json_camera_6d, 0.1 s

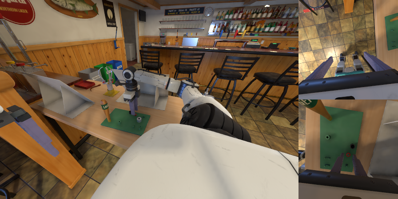R -98 77 665, 1 83 56, 30 -54 79, 35. L -262 160 187, 0 82 57, 41 -52 75, 128. Base. Head -66 34. Camera 1393, 0 -82 -57
{"right": {"position": [-0.098, 0.077, 0.665], "rotation": [-0.955, -0.160, 0.251, 0.297, -0.540, 0.787], "gripper": 0.035}, "left": {"position": [-0.262, 0.160, 0.187], "rotation": [-0.913, -0.231, 0.336, 0.407, -0.517, 0.753], "gripper": 0.128}, "base": [0.000, 0.000, 0.000], "head": [-1.150, 0.601]}

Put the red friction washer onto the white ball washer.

{"right": {"position": [-0.098, 0.080, 0.667], "rotation": [-0.955, -0.162, 0.249, 0.297, -0.540, 0.788], "gripper": 0.035}, "left": {"position": [-0.262, 0.160, 0.187], "rotation": [-0.913, -0.231, 0.336, 0.407, -0.517, 0.753], "gripper": 0.128}, "base": [0.000, 0.000, 0.000], "head": [-1.149, 0.601]}
